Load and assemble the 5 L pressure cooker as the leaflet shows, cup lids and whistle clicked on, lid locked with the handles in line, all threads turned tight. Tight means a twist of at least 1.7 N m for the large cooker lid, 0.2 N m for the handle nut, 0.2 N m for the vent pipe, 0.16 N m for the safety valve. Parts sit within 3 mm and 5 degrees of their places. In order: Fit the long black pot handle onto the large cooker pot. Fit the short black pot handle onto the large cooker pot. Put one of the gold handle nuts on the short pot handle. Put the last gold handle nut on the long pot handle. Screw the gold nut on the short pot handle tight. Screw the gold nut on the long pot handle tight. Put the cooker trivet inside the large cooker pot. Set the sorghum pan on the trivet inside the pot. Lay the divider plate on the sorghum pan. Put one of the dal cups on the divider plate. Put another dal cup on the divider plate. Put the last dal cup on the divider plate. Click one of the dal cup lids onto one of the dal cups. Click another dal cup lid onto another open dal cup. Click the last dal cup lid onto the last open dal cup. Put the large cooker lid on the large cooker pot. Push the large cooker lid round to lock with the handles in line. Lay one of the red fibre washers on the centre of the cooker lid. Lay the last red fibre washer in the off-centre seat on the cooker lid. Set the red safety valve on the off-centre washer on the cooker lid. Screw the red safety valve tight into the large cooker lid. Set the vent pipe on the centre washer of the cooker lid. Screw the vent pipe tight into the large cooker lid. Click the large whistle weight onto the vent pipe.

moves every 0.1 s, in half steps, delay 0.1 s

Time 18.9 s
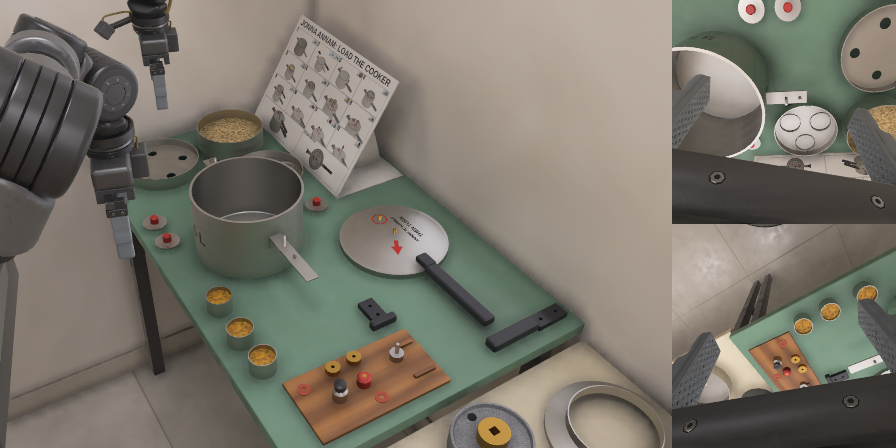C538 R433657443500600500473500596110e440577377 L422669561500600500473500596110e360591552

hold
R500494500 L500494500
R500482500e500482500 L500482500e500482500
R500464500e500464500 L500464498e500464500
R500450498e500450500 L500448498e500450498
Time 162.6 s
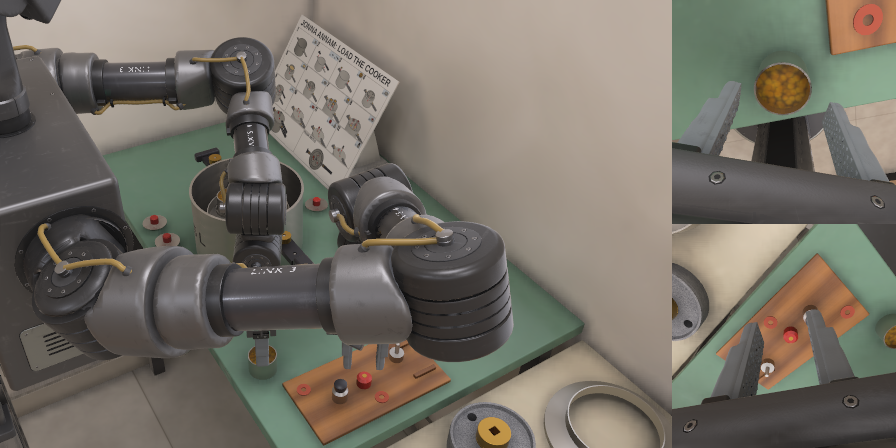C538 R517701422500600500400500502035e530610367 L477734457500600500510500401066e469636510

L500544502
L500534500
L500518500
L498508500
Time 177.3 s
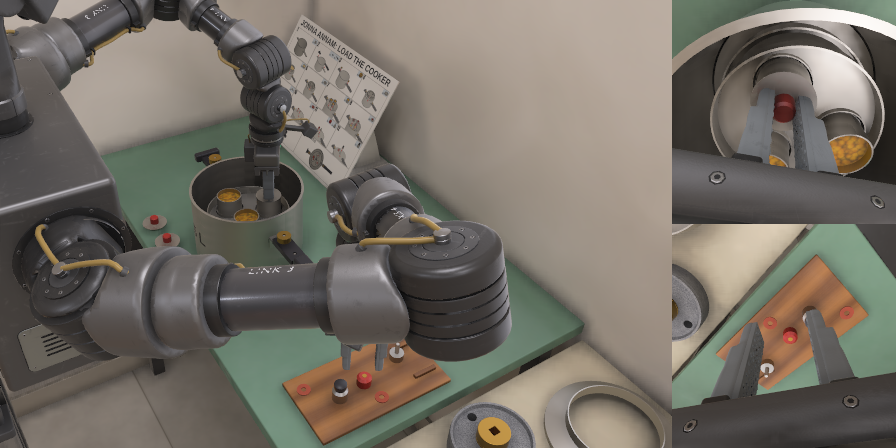C538 R517701422500600500400500502035e530610367 L475718548500600501503501400016e429621576

L500500500498500500512
hold
L500500500500500500500
hold
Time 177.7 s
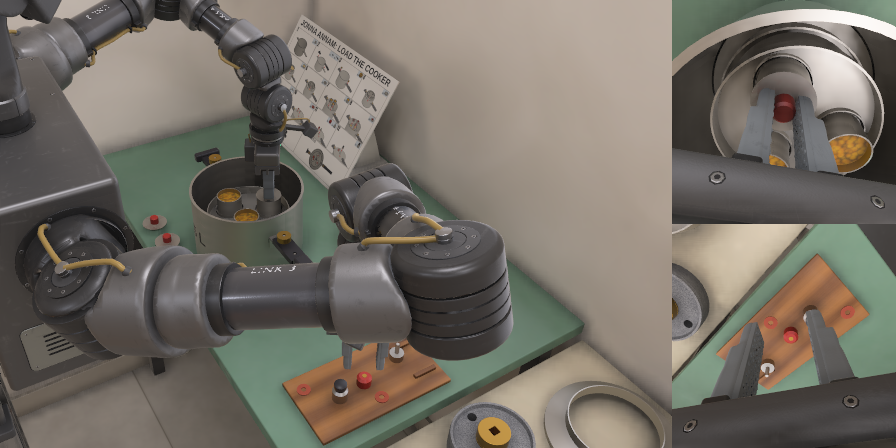C538 R517701422500600500400500502035e530610367 L475718548500600500503500400027e428621577

hold
hold
L500488498
L496474499
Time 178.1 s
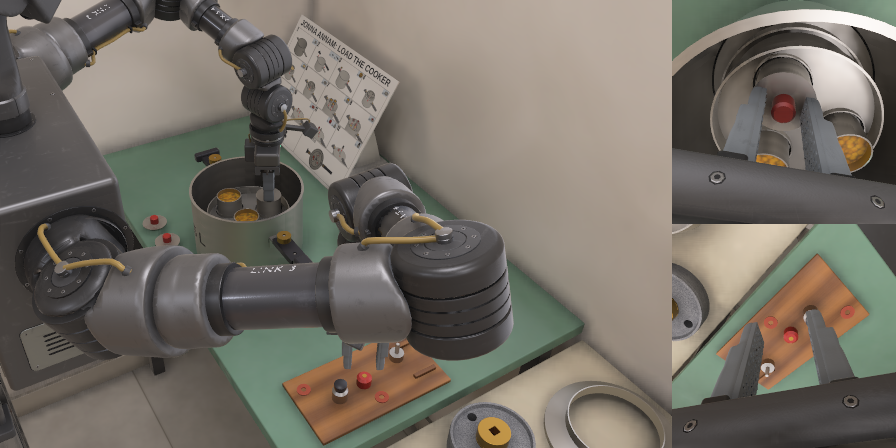C538 R517701422500600500400500502035e530610367 L475718548500600500503500400028e429621577

L481456495500502500500
L460446492500504500500e467456510
L428444483500508500500e448450519
L403450478500510500500
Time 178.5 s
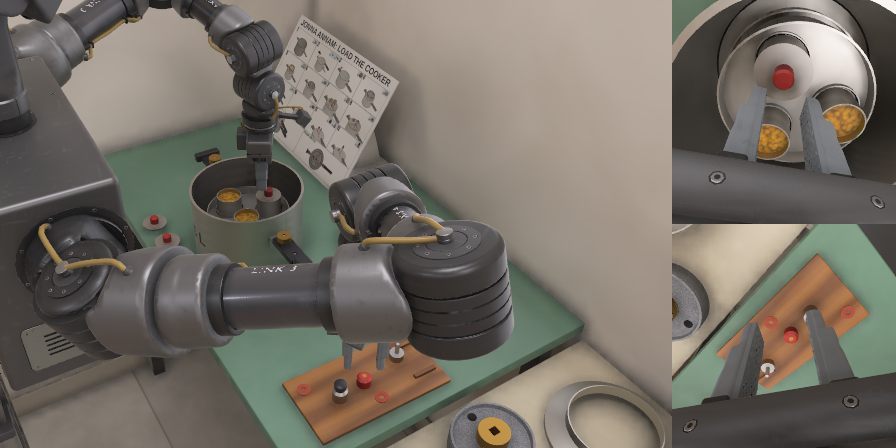C538 R517701422500600500400500502035e530610367 L470709547500600500502500400028e425616578

L396462475500512500500
L407470479500510502500
L433480485500508502500
L458488489
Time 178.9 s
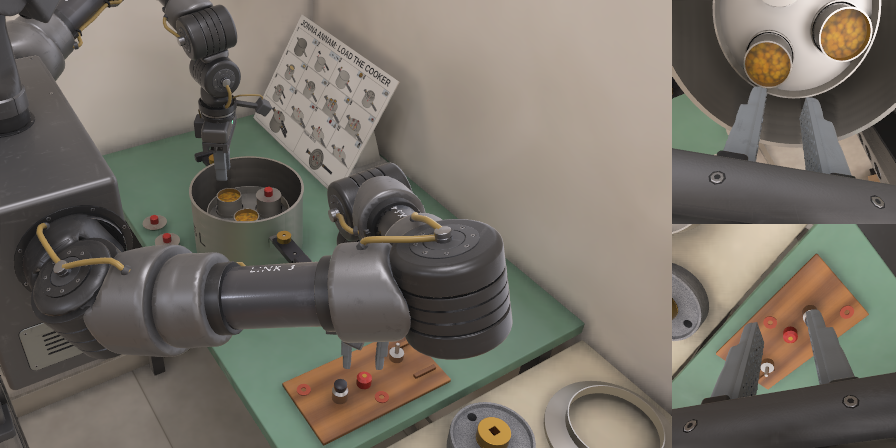C538 R517701422500600500400500502035e530610367 L451702543500600501494501400028e413609582

L479496493
hold
hold
hold
B500500504
